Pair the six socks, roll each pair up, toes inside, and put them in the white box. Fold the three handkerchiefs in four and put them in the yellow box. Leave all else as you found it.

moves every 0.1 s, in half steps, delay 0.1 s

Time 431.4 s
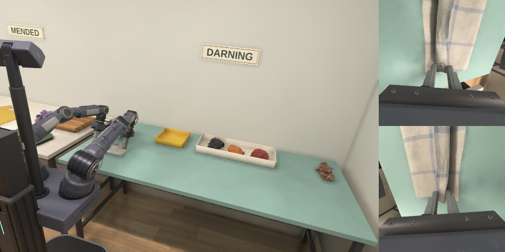C523 R401713620486588455525547584025e409647569 L344713638487588454475452416030e313649598

R498494499 L498494496503500499500
R498496496 L499496497
hold
hold
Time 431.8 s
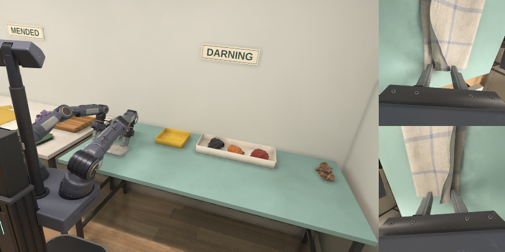C523 R400712620486588455525547584040e408647569 L344712638487588455475453415040e312647598

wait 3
R501498496
R499498494
hold
R499498497
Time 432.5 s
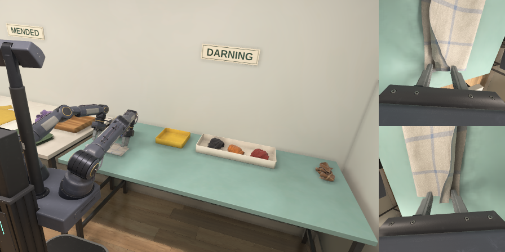C523 R400712619486588455525547584040e409647568 L344712638487588455474453415040e312647598

hold
R499498497503500499500
R498502496511500498500 L497502493508500498500
R499504494519500493500 L497504491518500495500
R499506494522500493500 L497504491522500493500
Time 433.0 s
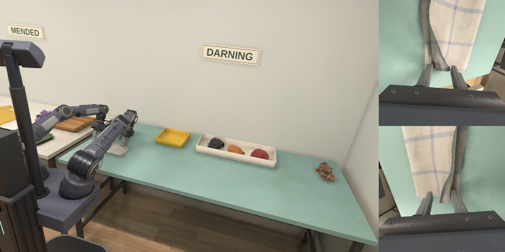C523 R400712620487589457526545586040e410644567 L344713638487589457474455415040e311645597

R499506497523500494500 L497504493523500491500
R500506500523500494500 L499506497523500494500
R501504503523500494500 L501504503523500494500
R502506511523500494500 L505506510522500493500
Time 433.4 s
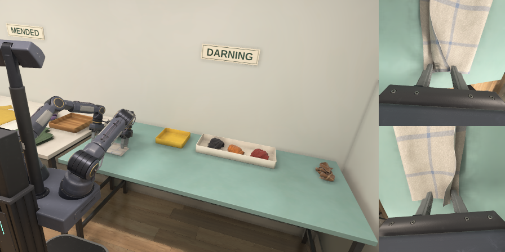C523 R400714619492596472527529592040e415633561 L344714637491596472472471408040e303632595

R507506519522500493500 L506506520522500493500
R508504524520500494500 L508504524519500493500
R507502526518500495500 L509502527518500495500
R508500524512500496500 L507500526512500496500
